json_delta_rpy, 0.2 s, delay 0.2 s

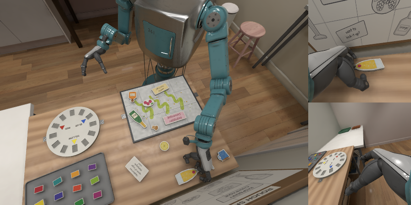R 492 -188 93, 62 51 -59, 58 -81 -9, 96, tips 15 -12 123, 21 106 124, 4 106 125. L 626 467 15, 47 -20 -86, -34 -94 4, 40, tips 16 -15 108, 14 -97 109, 6 -43 74. Base. Camera 734 329 676, -40 -23 -89, -53 84 2

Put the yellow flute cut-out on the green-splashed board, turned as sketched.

{"left": {"position": {"x": -1.7, "y": 6.2, "z": -0.2}, "rotation": {"roll": 0.0, "pitch": 0.0, "yaw": 6.5}, "grip": 0.32, "index": {"index_x": 0.4, "index_y": 1.0, "index_z": 0.0}}, "base": {"forward": -0.2, "left": -0.3, "turn_left": 0.0}}
